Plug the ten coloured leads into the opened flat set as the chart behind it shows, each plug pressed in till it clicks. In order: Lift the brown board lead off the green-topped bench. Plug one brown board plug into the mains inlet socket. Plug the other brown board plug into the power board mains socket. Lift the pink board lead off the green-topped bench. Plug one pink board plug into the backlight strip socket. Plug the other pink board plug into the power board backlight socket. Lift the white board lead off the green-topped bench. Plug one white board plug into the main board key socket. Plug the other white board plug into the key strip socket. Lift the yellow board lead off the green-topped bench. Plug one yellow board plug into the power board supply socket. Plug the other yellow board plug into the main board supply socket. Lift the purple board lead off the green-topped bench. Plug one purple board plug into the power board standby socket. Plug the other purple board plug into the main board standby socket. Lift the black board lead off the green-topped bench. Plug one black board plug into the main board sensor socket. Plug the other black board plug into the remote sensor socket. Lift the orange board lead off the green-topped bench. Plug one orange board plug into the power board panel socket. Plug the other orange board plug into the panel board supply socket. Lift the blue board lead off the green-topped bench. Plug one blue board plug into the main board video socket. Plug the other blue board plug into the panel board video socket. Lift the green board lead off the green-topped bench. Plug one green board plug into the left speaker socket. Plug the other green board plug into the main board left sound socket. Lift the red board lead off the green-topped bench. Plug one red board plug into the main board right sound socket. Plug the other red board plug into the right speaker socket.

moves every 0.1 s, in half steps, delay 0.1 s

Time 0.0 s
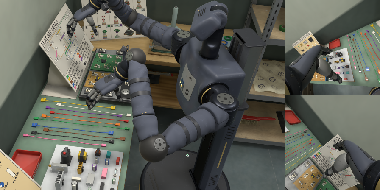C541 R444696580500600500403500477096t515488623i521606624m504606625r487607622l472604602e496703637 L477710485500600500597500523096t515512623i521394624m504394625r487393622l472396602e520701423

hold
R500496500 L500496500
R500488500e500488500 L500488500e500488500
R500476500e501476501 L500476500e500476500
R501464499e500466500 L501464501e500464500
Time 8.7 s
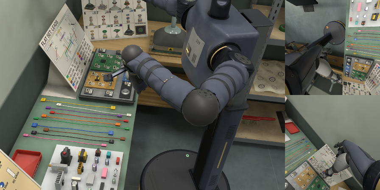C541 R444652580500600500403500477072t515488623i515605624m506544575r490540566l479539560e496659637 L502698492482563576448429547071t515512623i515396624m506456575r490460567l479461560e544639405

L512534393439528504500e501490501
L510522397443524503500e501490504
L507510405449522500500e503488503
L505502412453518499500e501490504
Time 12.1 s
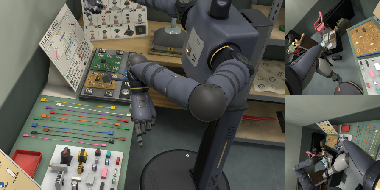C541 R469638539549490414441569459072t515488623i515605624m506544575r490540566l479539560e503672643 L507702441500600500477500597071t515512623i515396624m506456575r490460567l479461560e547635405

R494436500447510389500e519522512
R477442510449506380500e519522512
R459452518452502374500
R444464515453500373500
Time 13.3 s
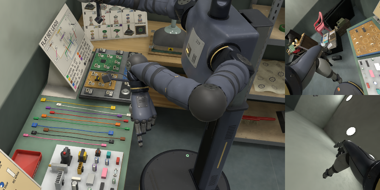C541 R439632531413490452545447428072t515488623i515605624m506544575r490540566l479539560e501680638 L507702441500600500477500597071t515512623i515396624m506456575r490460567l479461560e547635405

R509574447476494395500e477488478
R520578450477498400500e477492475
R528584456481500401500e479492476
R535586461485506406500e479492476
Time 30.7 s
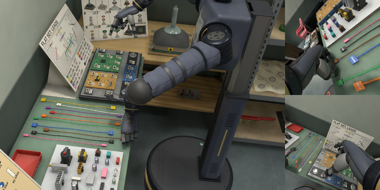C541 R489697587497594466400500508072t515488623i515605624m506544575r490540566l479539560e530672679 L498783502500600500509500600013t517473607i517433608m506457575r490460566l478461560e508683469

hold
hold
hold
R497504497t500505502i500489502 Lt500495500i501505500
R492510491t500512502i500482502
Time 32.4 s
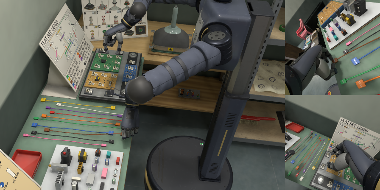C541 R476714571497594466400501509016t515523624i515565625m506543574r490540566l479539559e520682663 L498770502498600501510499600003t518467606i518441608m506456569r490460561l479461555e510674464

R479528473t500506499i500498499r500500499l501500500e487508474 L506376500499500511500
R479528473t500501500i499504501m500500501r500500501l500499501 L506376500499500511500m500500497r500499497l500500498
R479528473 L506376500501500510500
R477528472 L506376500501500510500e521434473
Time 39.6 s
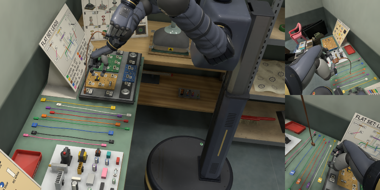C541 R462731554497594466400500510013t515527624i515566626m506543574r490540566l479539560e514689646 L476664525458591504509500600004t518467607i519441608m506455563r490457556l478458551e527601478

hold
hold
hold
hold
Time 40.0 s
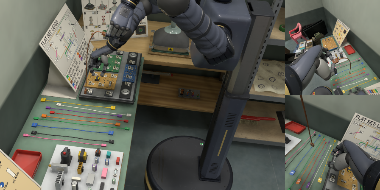C541 R462731554497594466400500510013t515527624i515566626m506543574r490540566l479539560e514689646 L476664525458591504509500600004t518467607i519441608m506455563r490457556l478458551e527601478

hold
hold
hold
hold
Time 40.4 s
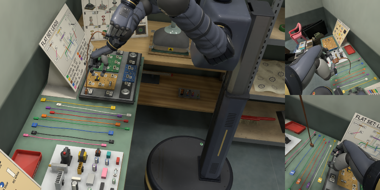C541 R462731554497594466400500510013t515527624i515566626m506543574r490540566l479539560e514689646 L476664525458591504509500600004t518467607i519441608m506455563r490457556l478458551e527601478

hold
hold
hold
hold
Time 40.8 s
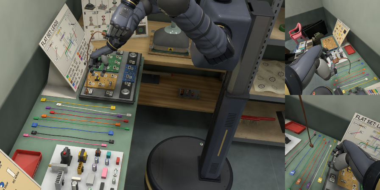C541 R462731554497594466400500510013t515527624i515566626m506543574r490540566l479539560e514689646 L476664525458591504509500600004t518467607i519441608m506455563r490457556l478458551e527601478

hold
hold
hold
hold
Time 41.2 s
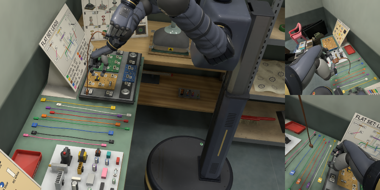C541 R462731554497594466400500510013t515527624i515566626m506543574r490540566l479539560e514689646 L476664525458591504509500600004t518467607i519441608m506455563r490457556l478458551e527601478

R500500497
R494502487501502501500
R489506472501506501500
R480512454501510501500
R472516436503512500500 Lt502496498
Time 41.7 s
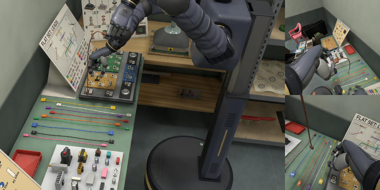C541 R461732550495594467401500513013t515527624i515566626m506543574r490540566l479539560e513691638 L476664525458591504509500600004t518467607i519441608m506455563r490457556l478458551e527601478

R469516423504514502500e483496400
R470512419504514502500e487490399
R478506434e490482417
R487502453e493476447
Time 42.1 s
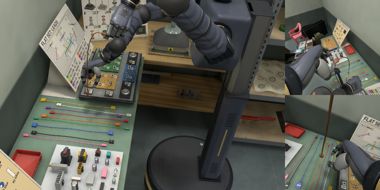C541 R454735534492595470402499522013t515527624i515566626m506543574r490540566l479539560e510689618 L476664525458591504509500600004t519468607i519442608m506455563r490457556l478458551e527601478

R493498474e495482470
R498498489e498492486
hold
hold
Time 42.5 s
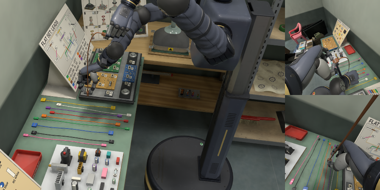C541 R453735529492595470403499522013t515527624i515566626m506543574r490540566l479539560e509686614 L476664525458591504509500600004t519468607i519442608m506455563r490457556l478458551e527601478

hold
hold
hold
R506502497500492500500t500504500i501494500
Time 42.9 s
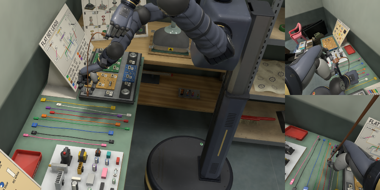C541 R453735529492595470403499522013t515527624i515566626m506543574r490540566l479539560e509686614 L476664525458591504509500600004t519468607i519442608m506455563r490457556l478458551e527601478

R510502496500484500500
R509502498500488500500t500504500i501494499
Rt499504500i500494500 Lt499495497
Rt500503500i500495500
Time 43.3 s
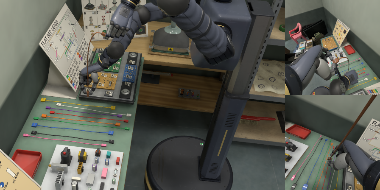C541 R454735528494595469401499515005t515531624i516559625m506543574r490540566l479539560e509687616 L476664525458591504509500600004t519468607i519442608m506455563r490457556l478458551e527601478

Rt500504500i500495500
Rt500504500i501494499
Rt500502500i501496500
Rt500503499i501496499r500500499
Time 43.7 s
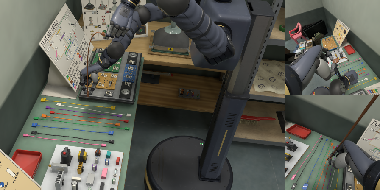C541 R454735528494595469401499515000t515534625i516554626m506543574r490540566l479539560e509687616 L476664525458591504509500600004t519468607i519442608m506455563r490457556l478458551e527601478

Rt501508497i501492496m500500497r500500497l501501498
Rt501512496i501489495
Rm500500497r500500497l501500497
Ri502489496m500500497r500500497l500500497
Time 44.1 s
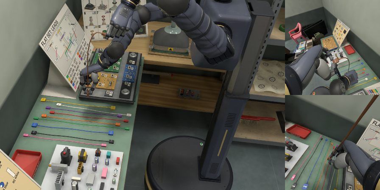C541 R454735528494595469401499515000t515535624i516553625m506544571r490540564l479539558e509687616 L476664525458591504509500600004t519468607i519442608m506455563r490457556l478458551e527601478

R501500507m500500497r500500497 L497508500500504500500
R505498520499498501500m500500497r500500497l500500498 L491520502501512499500
R509498540m500500497r500500497l500501498 L484540503506522497500
R514498560497500500500 L474560504507532496500
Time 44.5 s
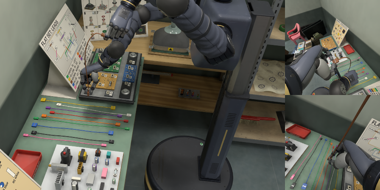C541 R455735531494595469401498514000t515535624i517553625m506544568r490540560l479539555e509687622 L474667525459591507516499599004t519468607i519442608m506455563r490457556l478458551e525604475

R517498573m500500497r500501498l500501498e507502583 L467576505509542495500
R519498585496500501500e511498590 L461586508510548493500
R514504587496500501500e518500592 L460592509510552493500
R504514582m500501498r499501499l500501499e523504579 L460594509512554495500
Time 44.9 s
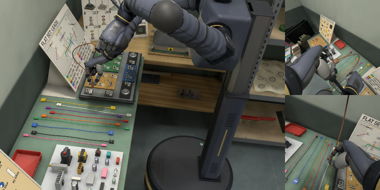C541 R458735548493594466401498515000t515535624i517553625m506544565r491541558l478541552e512688641 L467684527469592525546491589004t519468607i519442608m506455563r490457556l478458551e521616466

R490526576499500499500e525506564 L460596509513552494500e485586447
R477536567e523508552 L459596508512552492500e486588454
R466546560r500501499e521510538 L457596506512552495500e489580467
R459552556e517514525 L456594507512552495500e489582472
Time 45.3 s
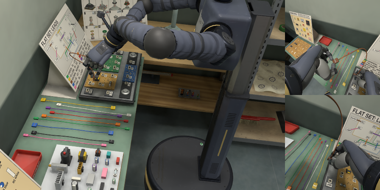C541 R455741564493594465401498515000t515535624i517553625m506545563r490542557l478542552e517690652 L459705530488590542575481563004t519468607i519442608m506455563r490457556l478458551e518633457

R459562547e514518512 L457594509512552495500e487576485
R467572532e511526498 L457596509512552495500
R478568517499500501500e509528489 L460584509512546495500
R491556505e508524488 L468564507509534498500
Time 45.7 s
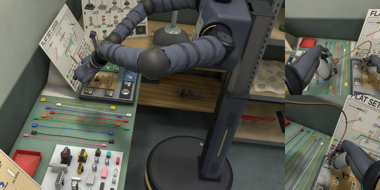C541 R448755573494594465401499514000t515535624i517553625m506545563r490542556l478542551e519695652 L451726533510586549592473528004t519468607i519442608m506455563r490457556l478458551e513647457

R499536501 L480540505506522500500
R503518500 L490520504503514500500
L494508503
hold
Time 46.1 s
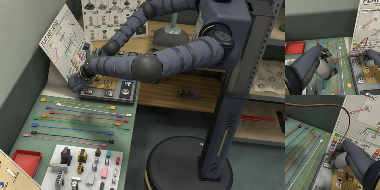C541 R447762573493593465401498514000t515535624i517553625m506545563r490542556l478542551e520697651 L447734534519584550595471513004t519468607i519442608m506455563r490457556l478458551e511651460

R500500500
hold
hold
R501506501503508503500
R503510503504514504500
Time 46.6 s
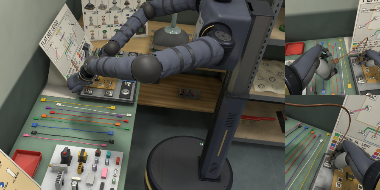C541 R447762573492593465401498515000t515535624i517553625m506545563r490542556l478542551e520698650 L447734534519584550595471513004t519468607i519442608m506455563r490457556l478458551e511651460

R503512500503512503500
R501510499
R500510500
R500508500
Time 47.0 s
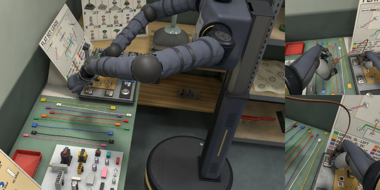C541 R447765573489594467403496522000t515535624i517553625m506545563r490542556l478542551e521700649 L447734534519584550595471513004t519468607i519442608m506455563r490457556l478458551e511651460

R500508500
hold
hold
R500510500t501513496i502487495
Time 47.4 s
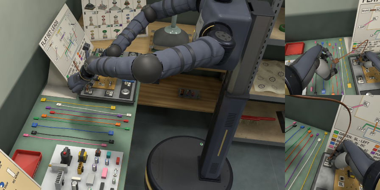C541 R447765573488594467403496522000t515535624i517553625m506545563r490542556l478542551e521700648 L447734534519584550595471513004t519468607i519442608m506455563r490457556l478458551e511651460

R500514500t502519493i503481491
R501518501t503520493i504480491
R501520501
R501522501
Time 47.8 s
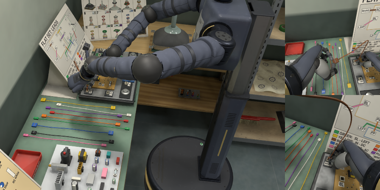C541 R447766573488594467403495522000t515536624i517553625m506545563r490542556l478542551e521701648 L447733534519584550595471513004t519468607i519442608m506455563r490457556l478458551e511651460

hold
R501512501
R500506500
hold
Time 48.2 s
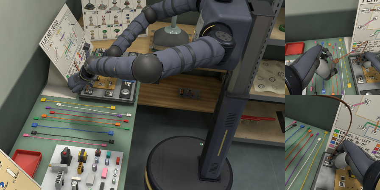C541 R447767573488594467402495522000t515536624i516553625m506545563r490542556l478542551e521701648 L447734534519584550595471513004t519468607i519442608m506455563r490457556l478458551e511651460

hold
R500506500501500499500
hold
hold
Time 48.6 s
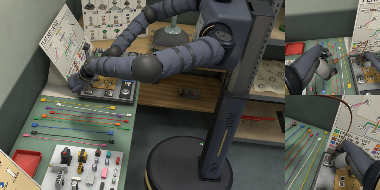C541 R447767573489594468402496522000t515536624i516553625m506545563r490542556l478542551e521701648 L447734534519584550595471513004t519468607i519442608m506455563r490457556l478458551e511651460

Ri504480491
Rt502514495i503487494m500500502r500500502l501499501
Rt501502499i500501499m500500504r500499504l501499504
Rt500493500i498511500m500498508r500499506l501498507
R500506500t500492501i498513501m500499509r500499504
Rt500492501i498511501m500499504l500500503 Li500506497
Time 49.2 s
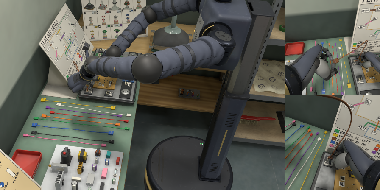C541 R447767573489594468402496522004t515532624i516559625m506543569r490541562l479540557e521702648 L447734534519584550595471513004t519468607i519442608m506455563r490457556l478458551e511651460

Rt500497500i499504500m500500502r500500502l500500502
Rm500500502r500500502
R501496501t500501500i500499500r500500502
R501488507r500500502
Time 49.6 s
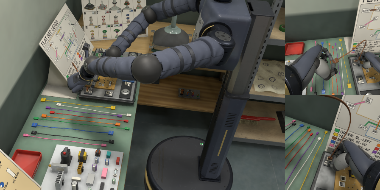C541 R447768573489594468402496522012t515528624i515566625m506543574r490541564l479539559e521702648 L447734534519584550595471513004t519468607i518442608m506455563r490457556l478458551e511651460

R501476513499500499500e495482518
R503460521495504491500r500499501e494470529 L510500502500494503500
R507444526488512481500e495464534 L520496504498488507500e509504486
R510430532480520469500e496460538 L531494507495480512500e514516477
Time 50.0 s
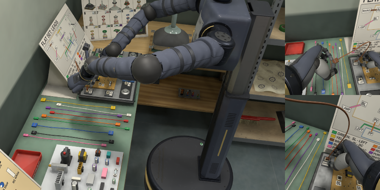C541 R448761577492593465403501524011t515528624i515565626m506543574r490540566l479539560e521696653 L448734534516585550595473516004t519468607i518442608m506455563r490457556l478458551e512651458

R514424531474524459500e498458537 L539494508495472518500
R515426519471526456500e496464525 L546492510496464522500
R518430502471526456500e494472511 L546488512494462524500
R522440477471526453500e488482492 L538490512496468520500
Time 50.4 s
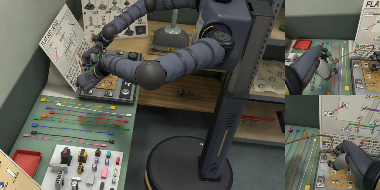C541 R451745581510585448414534538011t515528624i515565626m506543574r490540566l479539560e520689659 L456732536493587548592487538004t519468607i518442608m506455563r490457556l478458551e514656455

R524446455471526453500 L528492510498478515500
R527454438471528453500 L517498504498486510500
R529456428471528456500 L508500500498492504500t499494497
R531458424473526457500
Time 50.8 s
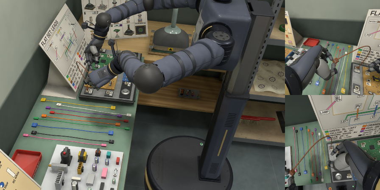C541 R458733570523565427440568542011t515528624i515565626m506543574r490540566l479539560e517688653 L461730537477587544586497551004t519468607i518442608m506455563r490457556l478458551e513659457

R528464424474524459500 L501500501
R520480418478520466500
R512496414484514476500e485508441
R495502429492506488500
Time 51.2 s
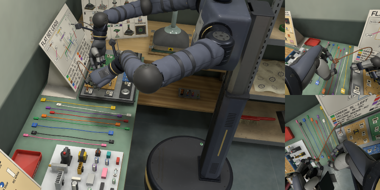C541 R463726552524544413469588536011t515528624i515565626m506543574r490540566l479539560e513691642 L461730537476587544585497552004t517467607i518442608m506455563r490457556l478458551e513659457

R480504454497502497500
R480502475
R488500489
hold
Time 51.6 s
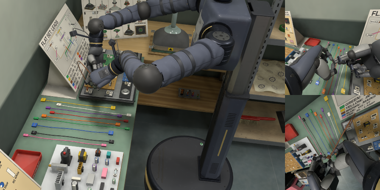C541 R460727542524541412472590534011t515528624i515565626m506543574r490540566l479539560e511690634 L461731537476587544585497552004t517467607i518442608m506455563r490457556l478458551e513659457

hold
hold
hold
R497506500499498501500t500505500i501494500
R496508498498498504500
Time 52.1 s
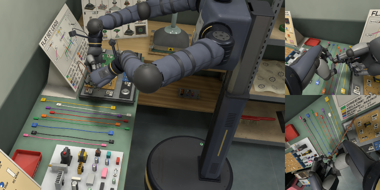C541 R459727542524541412472590534011t515529624i515565626m506543574r490540566l479539560e511690634 L461730537476587544585497552004t517467607i518442608m506455563r490457556l478458551e513659457

R497506500500498503500t500505500i501494500
Rt500504500i500494500
Rt500504500i500494500
Rt500499500i501494500
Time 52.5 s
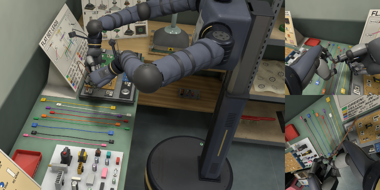C541 R459728542525541412470589534001t515534625i516557626m506543574r490540566l479539560e511690633 L461730537476587544585497552004t517467607i518442608m506455563r490457556l478458551e513659457

Rt500503499i501496499
Rt500509498i501491497m500500498r500500499l500500499
Rt501514496i502488495m500500497r500500497l500500497
Rt501514496i502487495m500500497
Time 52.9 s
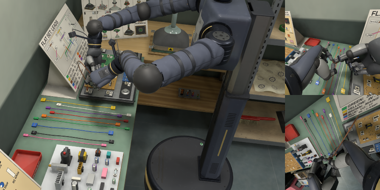C541 R459728542525541412470589534000t515535625i516554626m506543573r490540565l479539559e511690633 L461730537476587544585497552003t517467607i518442608m506455563r490457556l478458551e513659457

Rm500500497r500500497l501500497
Rm500500497r500500497
Rm500500497r500500497l501501498
hold
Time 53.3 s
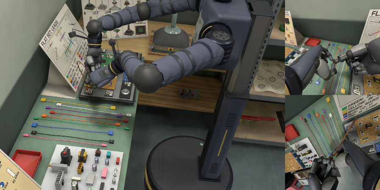C541 R459728542525541412470589534000t515536625i516553626m506543569r490540561l479540556e511690633 L461730537476587544585497552003t517467607i518443607m506455563r490457556l478458551e513659457

Rm500500497r500500497l500500498
Lt501493496i501506498
Rm500500497r500501497l500500498
Li501506497
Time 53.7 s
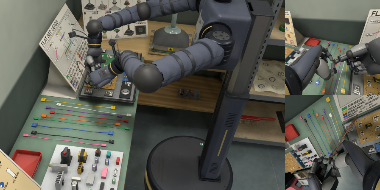C541 R459728542525541412470589534000t513536624i516553626m506544566r490540558l479540553e511690633 L461730537476587544585497552000t518462604i519446607m506455563r490457556l478458551e513659457

Rt503513496m500501498l500501498 Lt500498500i501505498
hold
Rm500501498r499502499l500501499 Lt500498500
Li501505498
